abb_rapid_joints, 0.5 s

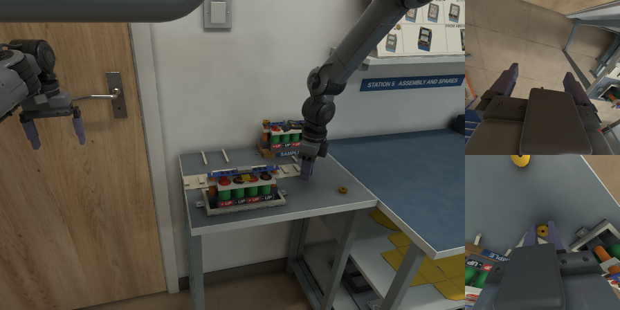R joints 49 73 -105 85 -35 -7 -123, 293 -523 34, 1 0 -100, -69 73 -1, 24. L joints 1 -2 -13 106 -5 -107 18, 418 146 174, 0 0 -100, 0 -100 0, 94. Torso joints 582. Base. Camera -325 -77 507, 83 -27 -49, -30 -95 2
T_ROB_R: MoveAbsJ [49.1,72.8,-104.9,85.3,-34.7,-7.5,-123.1], vmax, fine, tool0;
T_ROB_R: g_MoveTo 24.2;
T_ROB_L: MoveAbsJ [0.6,-1.6,-12.9,106.1,-4.8,-107.1,17.5], vmax, fine, tool0;
T_ROB_L: g_MoveTo 94.0;
Set_torso [581.9];
Set_base [0.0,0.0,0.0];

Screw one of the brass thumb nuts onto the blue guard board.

T_ROB_R: MoveAbsJ [55.7,80.4,-103.3,109.0,-45.6,-19.2,-138.0], vmax, fine, tool0;
T_ROB_R: g_MoveTo 0.0;
Set_base [-0.2,-0.2,0.0];
